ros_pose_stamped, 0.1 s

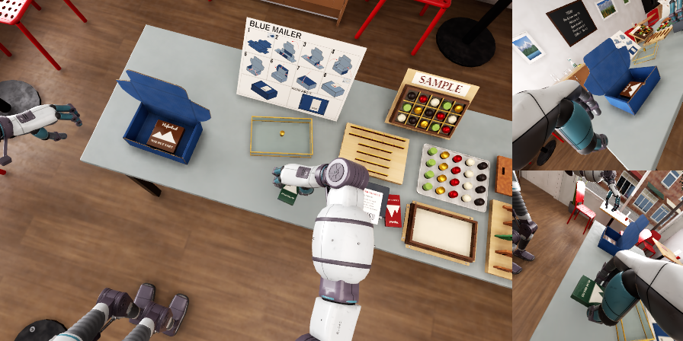R 650 -474 954, 0 -2 -100, 13 99 -2, 49, tips 22 22 153, 30 92 154, 6 92 154. L 622 287 971, 22 -13 -97, -84 48 -26, 45, tips 22 -25 153, 30 -90 154, 6 -91 154. Base. Camera 377 -411 1936, 29 6 -96, 29 -96 2
right_pose: {position: {x: 0.6497, y: -0.4745, z: 0.9541}, orientation: {x: -0.065, y: -0.998, z: 0.008, w: 0.001}}
right_gripper: {position: 0.0491}
right_thumb: {thumb_x: 0.0219, thumb_y: 0.0225, thumb_z: 0.1531}
right_index: {index_x: 0.0303, index_y: 0.0918, index_z: 0.1544}
right_middle: {middle_x: 0.0057, middle_y: 0.0921, middle_z: 0.1545}
left_pose: {position: {x: 0.6222, y: 0.2873, z: 0.9706}, orientation: {x: -0.496, y: 0.858, z: -0.112, w: 0.066}}
left_gripper: {position: 0.0452}
left_thumb: {thumb_x: 0.0216, thumb_y: -0.0250, thumb_z: 0.1531}
left_index: {index_x: 0.0300, index_y: -0.0903, index_z: 0.1541}
left_middle: {middle_x: 0.0059, middle_y: -0.0910, middle_z: 0.1543}
base: {forward: 0.0000, left: 0.0000, turn_left: 0.000}

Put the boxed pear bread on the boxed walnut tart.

right_pose: {position: {x: 0.6570, y: -0.4221, z: 0.9551}, orientation: {x: -0.061, y: -0.998, z: 0.004, w: 0.002}}
right_gripper: {position: 0.0341}
right_thumb: {thumb_x: 0.0237, thumb_y: 0.0484, thumb_z: 0.1473}
right_index: {index_x: 0.0300, index_y: 0.0743, index_z: 0.1505}
right_middle: {middle_x: 0.0058, middle_y: 0.0826, middle_z: 0.1522}
left_pose: {position: {x: 0.6223, y: 0.2873, z: 0.9709}, orientation: {x: -0.496, y: 0.858, z: -0.112, w: 0.066}}
left_gripper: {position: 0.0449}
left_thumb: {thumb_x: 0.0217, thumb_y: -0.0248, thumb_z: 0.1531}
left_index: {index_x: 0.0301, index_y: -0.0899, index_z: 0.1540}
base: {forward: 0.0000, left: 0.0001, turn_left: 0.000}
